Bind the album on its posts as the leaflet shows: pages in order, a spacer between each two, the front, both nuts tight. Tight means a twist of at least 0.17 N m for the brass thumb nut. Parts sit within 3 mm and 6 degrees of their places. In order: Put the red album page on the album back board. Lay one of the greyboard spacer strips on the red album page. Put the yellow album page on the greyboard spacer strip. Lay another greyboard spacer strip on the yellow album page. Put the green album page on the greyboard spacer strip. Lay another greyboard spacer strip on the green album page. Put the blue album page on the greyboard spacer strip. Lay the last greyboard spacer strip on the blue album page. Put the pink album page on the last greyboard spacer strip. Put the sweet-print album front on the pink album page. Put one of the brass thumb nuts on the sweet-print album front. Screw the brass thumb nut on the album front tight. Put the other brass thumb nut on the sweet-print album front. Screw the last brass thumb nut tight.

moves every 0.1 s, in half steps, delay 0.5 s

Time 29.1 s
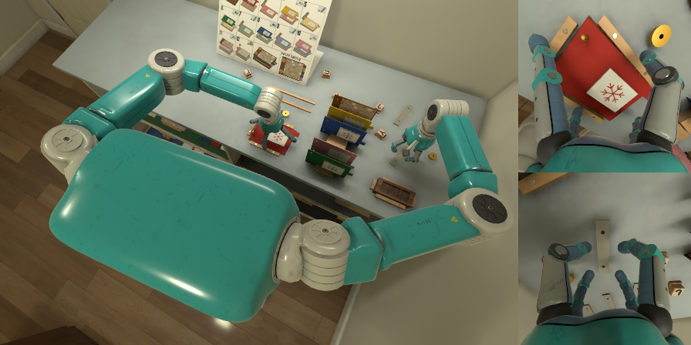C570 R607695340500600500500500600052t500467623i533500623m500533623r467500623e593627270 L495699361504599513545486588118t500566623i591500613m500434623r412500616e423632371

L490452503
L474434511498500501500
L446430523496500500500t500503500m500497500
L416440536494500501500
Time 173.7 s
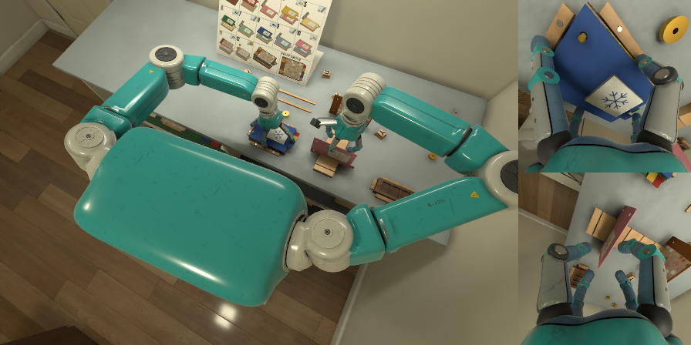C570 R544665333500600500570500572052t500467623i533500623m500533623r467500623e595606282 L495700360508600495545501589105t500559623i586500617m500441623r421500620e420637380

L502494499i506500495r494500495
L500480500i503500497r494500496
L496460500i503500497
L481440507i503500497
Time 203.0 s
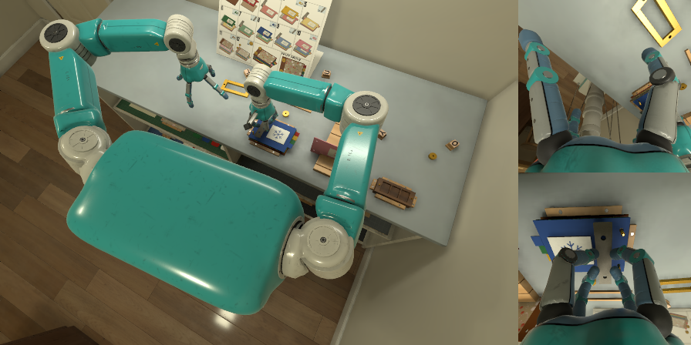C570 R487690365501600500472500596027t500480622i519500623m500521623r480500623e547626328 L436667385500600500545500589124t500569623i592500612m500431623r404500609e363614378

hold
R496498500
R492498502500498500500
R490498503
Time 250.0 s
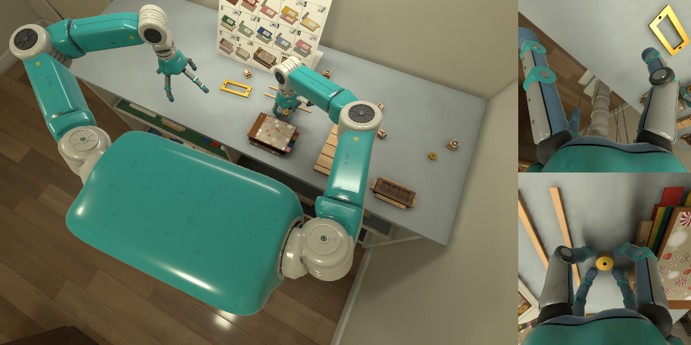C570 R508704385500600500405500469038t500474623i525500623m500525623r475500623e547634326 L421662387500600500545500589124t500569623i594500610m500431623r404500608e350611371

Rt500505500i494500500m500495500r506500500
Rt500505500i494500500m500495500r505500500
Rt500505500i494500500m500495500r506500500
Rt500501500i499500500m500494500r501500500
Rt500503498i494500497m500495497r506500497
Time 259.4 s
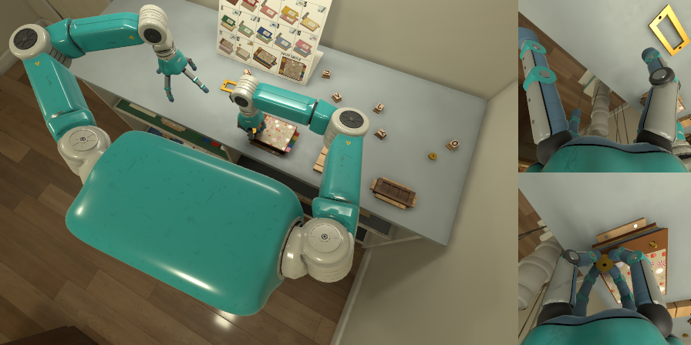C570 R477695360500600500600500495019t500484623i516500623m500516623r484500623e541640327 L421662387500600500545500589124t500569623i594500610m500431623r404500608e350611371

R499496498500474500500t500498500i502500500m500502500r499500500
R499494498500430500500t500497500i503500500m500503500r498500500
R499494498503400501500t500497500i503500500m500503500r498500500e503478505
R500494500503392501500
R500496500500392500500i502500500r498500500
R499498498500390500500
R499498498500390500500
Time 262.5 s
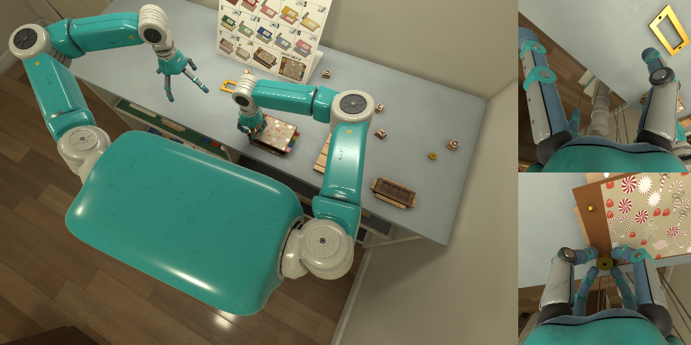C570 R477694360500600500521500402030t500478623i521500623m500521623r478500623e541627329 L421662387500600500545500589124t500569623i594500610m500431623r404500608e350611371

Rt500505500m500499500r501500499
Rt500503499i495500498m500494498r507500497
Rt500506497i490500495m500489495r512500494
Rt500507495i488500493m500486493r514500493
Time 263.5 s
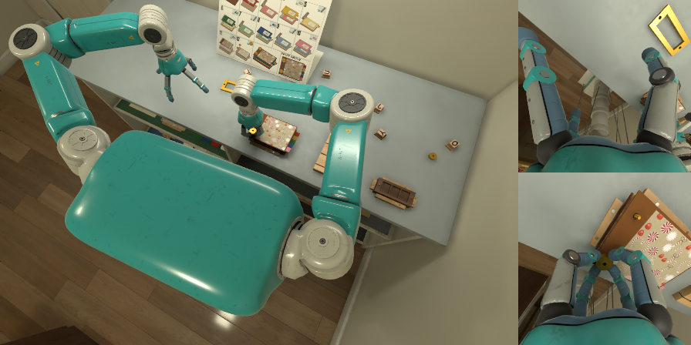C570 R477694360500600500577500437021t500483623i517500623m500517623r483500623e541626329 L421662387500600500545500589124t500569623i594500610m500431623r404500608e350611371

R499496498502614499500e500504500
R499496498502616499500
R501498497500616500500e500502500
R501498497500616500500
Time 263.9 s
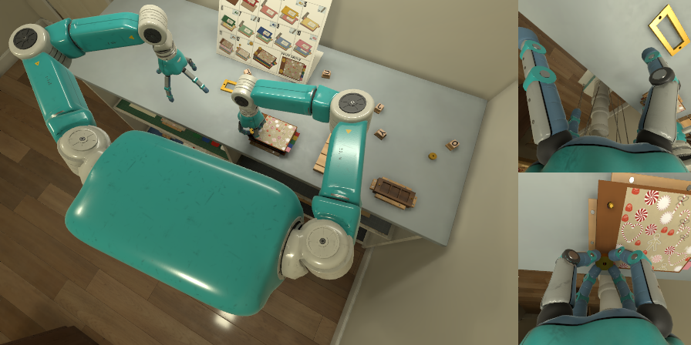C570 R477694360500600500530500405020t500483623i517500623m500516623r483500623e541626329 L421662387500600500545500589124t500569623i594500610m500431623r404500608e350611371

R501496497500616500500
R499496498500616500500
R500498500500618500500e500506500
R500498500500618500500
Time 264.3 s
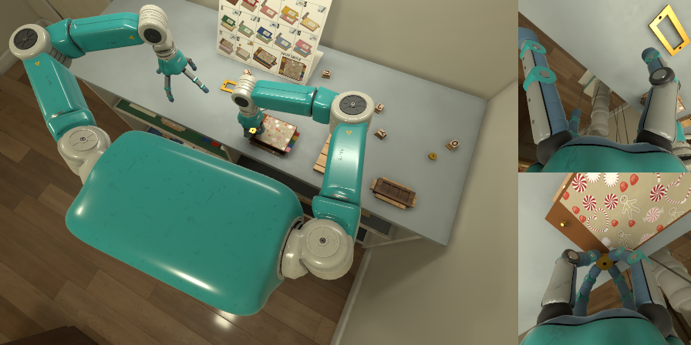C570 R477694360500600501448500414020t500483623i517500623m500516623r484500623e541628329 L421662387500600500545500589124t500569623i594500610m500431623r404500608e350611371

R499496498500616500500
R499496498500616500500m500492497r509500496
R499496498498616501500e497510499
R499498498500616500500
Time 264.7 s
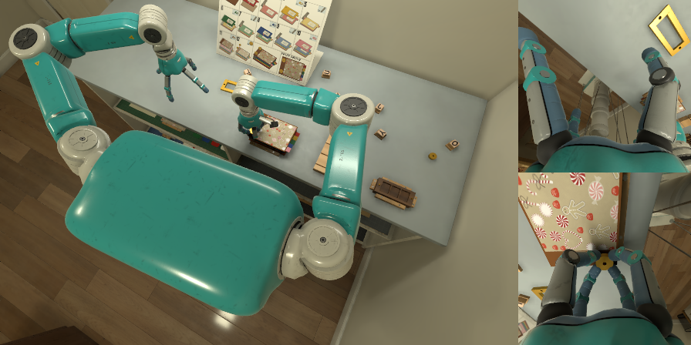C570 R477694360500600501400500493020t500483623i517500623m500516623r484500623e542630329 L421662387500600500545500589124t500569623i594500610m500431623r404500608e350611371

R499498498500616500500
R499496498500614500500e503506498
R499496498500616500500
R499498498500618500500
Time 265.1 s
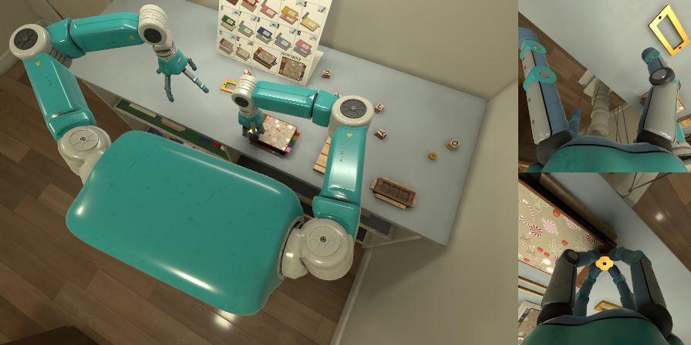C570 R477694360500600500429500571020t500483623i517500623m500516623r484500623e542632329 L421662387500600500545500589124t500569623i594500610m500431623r404500608e350611371

R499498498500618500500
R499496498500614500500
R499496498500616500500e501512497
R499498498500616500500
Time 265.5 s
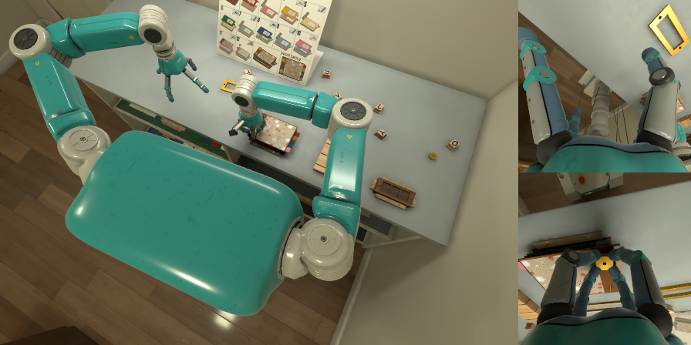C570 R477694360500600500507500600020t500483623i517500623m500516623r484500623e542633328 L421662387500600500545500589124t500569623i594500610m500431623r404500608e350611371

R499498498500616500500
R499496498500594500500
R501496497500562500500
R499496498500532500500
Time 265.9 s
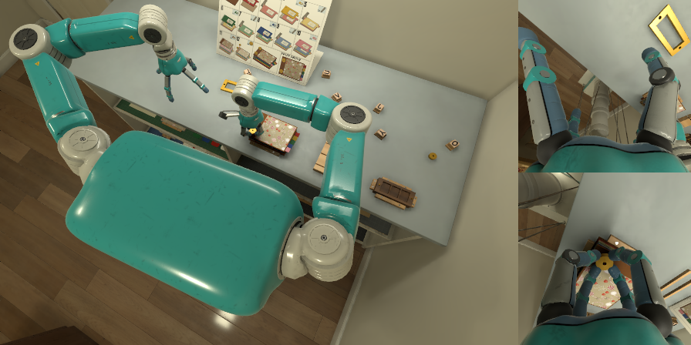C570 R477694360499600500573500568020t500483623i517500623m500516623r484500623e542636328 L421662387500600500545500589124t500569623i594500610m500431623r404500608e350611371

hold
hold
R499498498500500500500i491499496r509499496
R501498497500502500500t500503498i496500498m500496498r504500498
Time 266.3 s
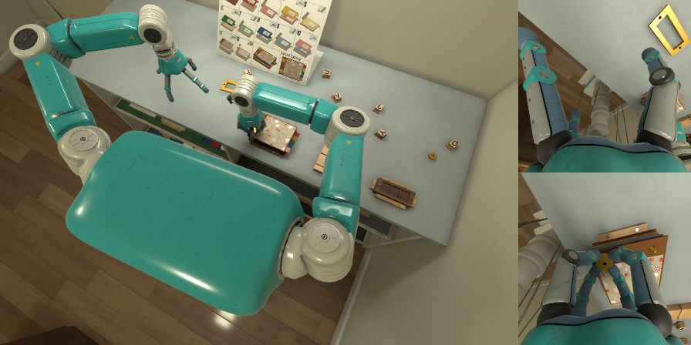C570 R477694360499600500600501497020t500483623i517500623m500516623r484500623e542640327 L421662387500600500545500589124t500569623i594500610m500431623r404500608e350611371

R501496497500496500500t500499500i501500500m500501500r499500500
R499496498500456500500t500498500i502500500m500502500r498500500e502484503
R499498498500414500500t500497500i502500500m500503500r497500500
R500498500502394499500i502500500m500503500r497500500
R499498498500392500500
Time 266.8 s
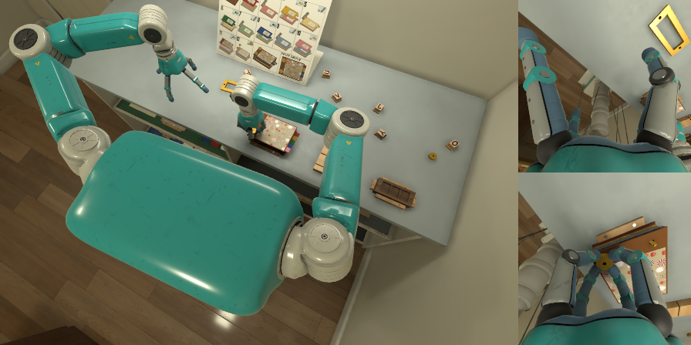C570 R477694360499600500600501492020t500483623i517500623m500516623r484500623e541640327 L421662387500600500545500589124t500569623i594500610m500431623r404500608e350611371

R499496498500390500500i502500500m500502500r498500500
R500496500500388500500t500499500
R501498497500390500500e504480502
R501498497500392500500
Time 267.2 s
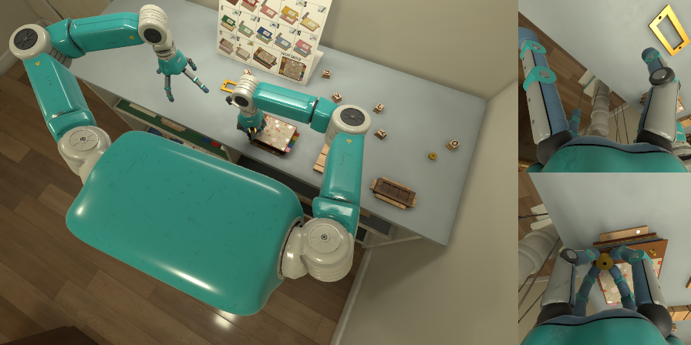C570 R477694360499600500595500532026t500480623i519500623m500519623r481500623e542637327 L421662387500600500545500589124t500569623i594500610m500431623r404500608e350611371

R500496500501390502500
R499498498500390500500
R499498498500390500500
R499496498500390500500
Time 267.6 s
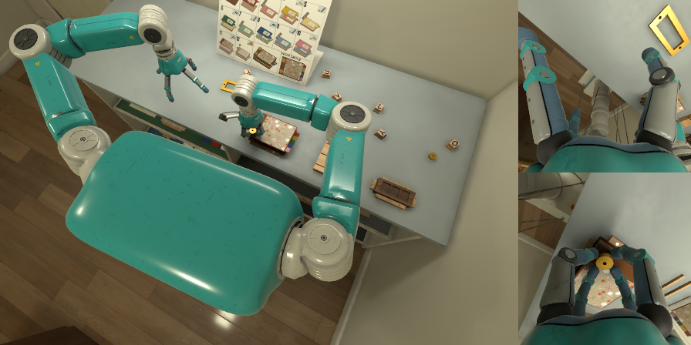C570 R477694360500600500541500591029t500479623i521500623m500521623r479500623e542634328 L421662387500600500545500589124t500569623i594500610m500431623r404500608e350611371

R500496500500390500500
R500498500500390500500e501484502
R499498498500390500500
R499496498500390500500
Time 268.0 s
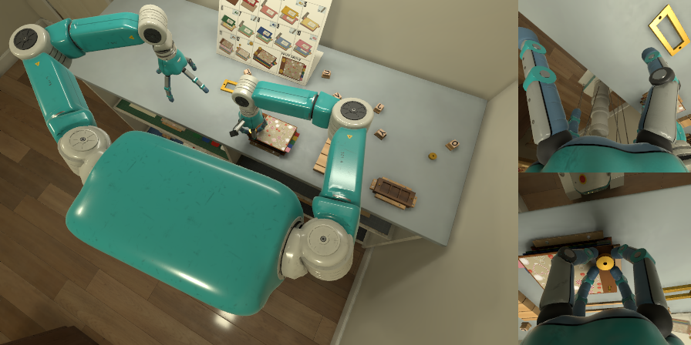C570 R477694360500600500463500593030t500478623i521500623m500521623r479500623e542632328 L421662387500600500545500589124t500569623i594500610m500431623r404500608e350611371

R499496498500390500500
R499498498500390500500
R499498498501388502500
R499498498501390502500e498492501
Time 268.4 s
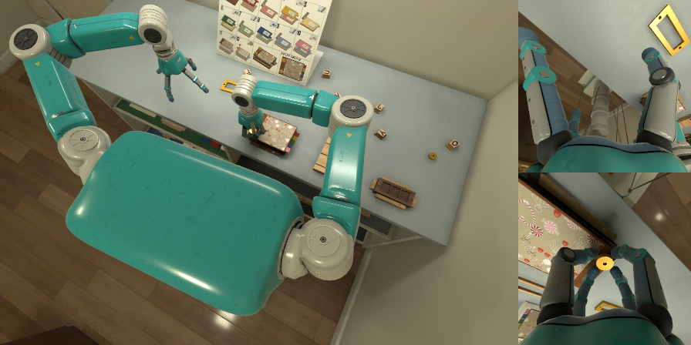C570 R477694360500600500411500546030t500478623i521500623m500521623r479500623e541631329 L421662387500600500545500589124t500569623i594500610m500431623r404500608e350611371

R501498497500390500500
R499496498500390500500
R499498498500390500500
R500498500500390500500
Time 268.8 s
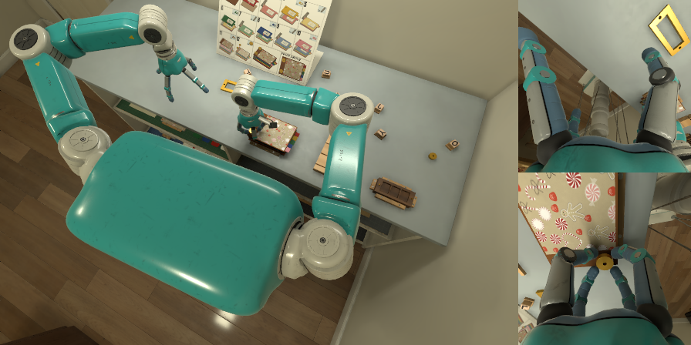C570 R477694360500600500409500458030t500478623i521500623m500521623r479500623e541629329 L421662387500600500545500589124t500569623i594500610m500431623r404500608e350611371

R500498500500390500500e497490502
R499496498501390502500
R499496498501390502500
R501498497501398502500t500503500i496500500m500496500r505500500
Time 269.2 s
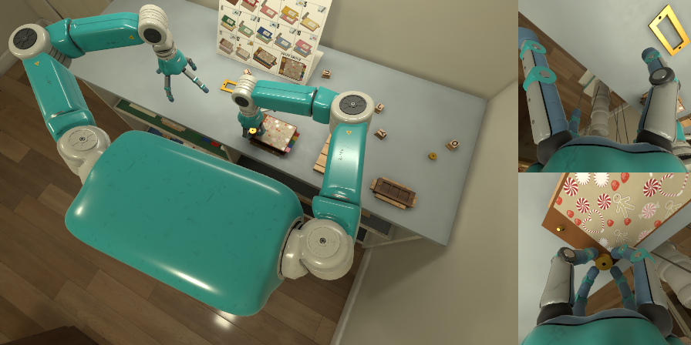C570 R477694360500600500459500409030t500478623i521500623m500521623r479500623e541628329 L421662387500600500545500589124t500569623i594500610m500431623r404500608e350611371

R501498497500436500500t500504500i495500500m500495500
R499496498500476500500i495500500m500495500r505500500
R499496498i495500500m500495500
Rt500501500i498500499m500498499
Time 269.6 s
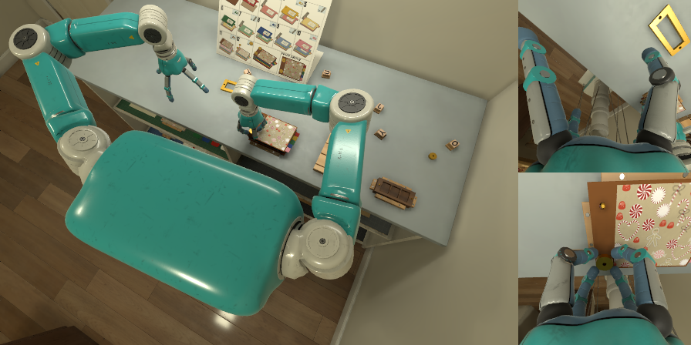C570 R477694360500600500547500412030t500478623i521500623m500521623r479500623e541626329 L421662387500600500545500589124t500569623i594500610m500431623r404500608e350611371

Rt500504499i493500497m500494497r508500497
Rt500508496i489500494m500489494r513500493
Rt500509495i486500493m500487493r515500492
R499498498500508500500
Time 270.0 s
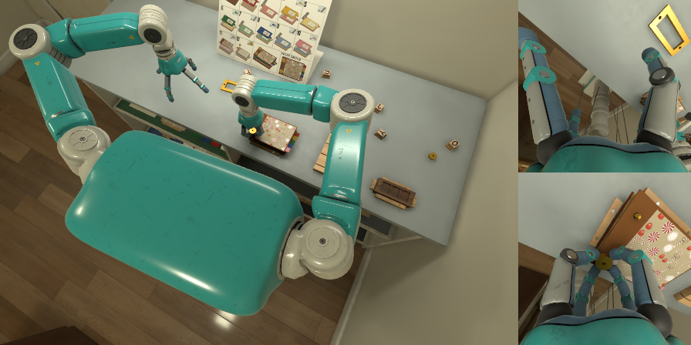C570 R477694360499600500577500437023t500481623i518500624m500518624r482500624e541626329 L421662387500600500545500589124t500569623i594500610m500431623r404500608e350611371

R499496498500546500500t500508496
R500496500502590499500m500489495r513500494e498498501
R500496500502612499500
R500496500500614500500
R499498498500614500500
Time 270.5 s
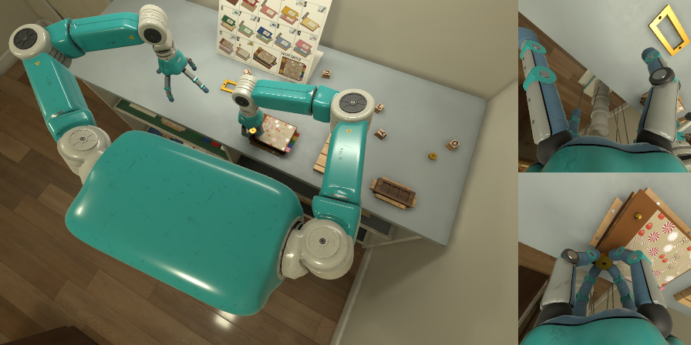C570 R477694360499600500577500436020t500482622i517500623m500516622r483500623e541626329 L421662387500600500545500589124t500569623i594500610m500431623r404500608e350611371

R499496498499616498500e502500499
R502496499500616500500
R502496499500618500500
R500498500500616500500
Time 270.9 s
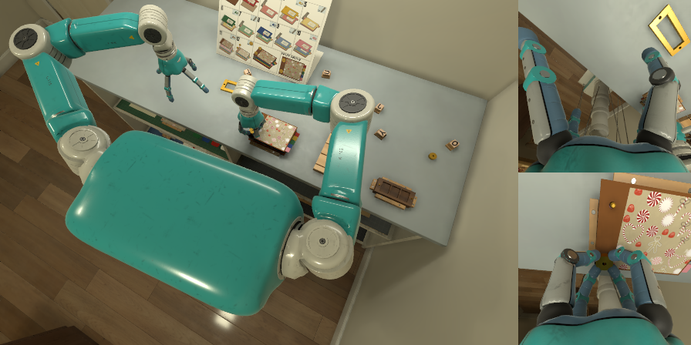C570 R477694360500600501523501403020t500483622i516500623m500516622r484500623e541627329 L421662387500600500545500589124t500569623i594500610m500431623r404500608e350611371

R499498498500614500500
R499496498500616500500e502502499
R500496500499616498500
R500496500499616498500
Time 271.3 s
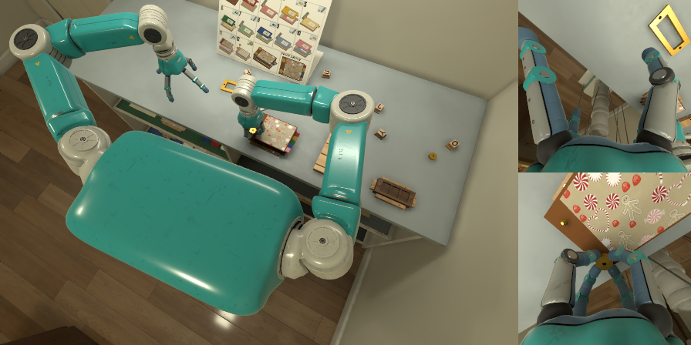C570 R477694360499600501441500419020t500483622i516500623m500516622r484500623e542628329 L421662387500600500545500589124t500569623i594500610m500431623r404500608e350611371

R499498498500618500500
R499496498500616500500
R499496498500616500500e503504498
R499496498500616500500
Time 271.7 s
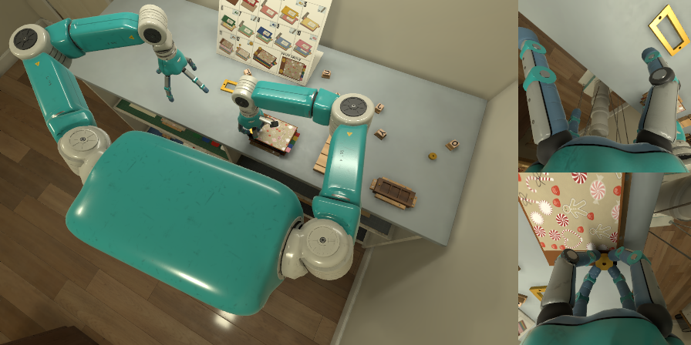C570 R477694360499600501400500491020t500483622i516500623m500516622r484500623e541629329 L421662387500600500545500589124t500569623i594500610m500431623r404500608e350611371

R499496498500616500500
R499498498500616500500
R499496498500618500500
R499496498500616500500
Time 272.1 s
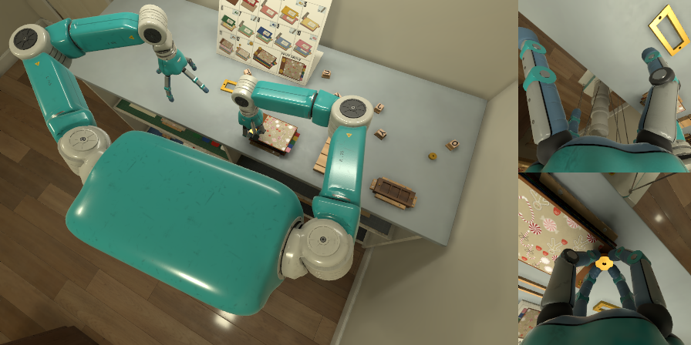C570 R477694360500600500428500569020t500483622i516500623m500516622r484500623e541632329 L421662387500600500545500589124t500569623i594500610m500431623r404500608e350611371

R501496497500616500500e499510498
R499496498500616500500
R498496497500616500500
R498498497500616500500e501512497
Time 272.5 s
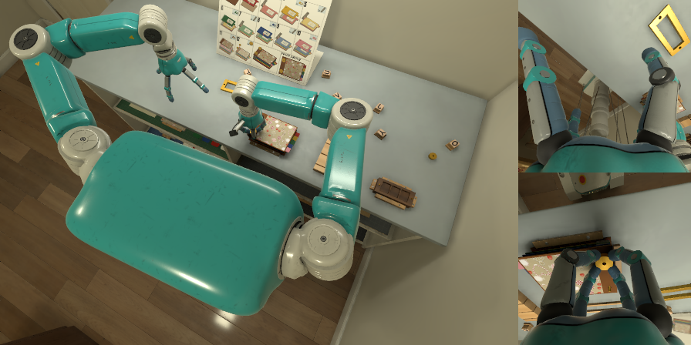C570 R477694361500600500494500600020t500483622i516500623m500516622r484500623e542633328 L421662387500600500545500589124t500569623i594500610m500431623r404500608e350611371

R499496498500610500500
R499496498500582500500
R499496498500548500500
R499496498500522500500
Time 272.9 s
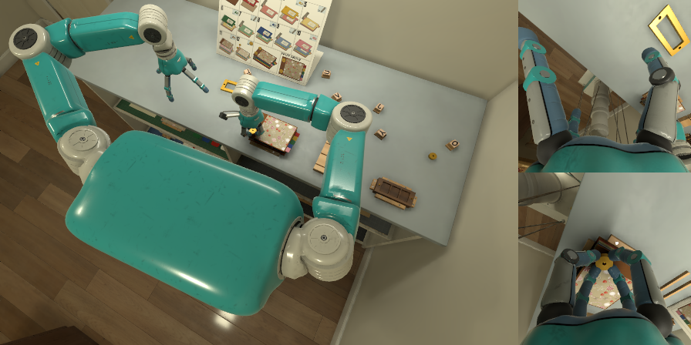C570 R477694361500600500572500570020t500483622i516500623m500516622r484500623e542636328 L421662387500600500545500589124t500569623i594500610m500431623r404500608e350611371

R499496498500508500500
hold
hold
Rt500505498i490499495m500491496r510499495
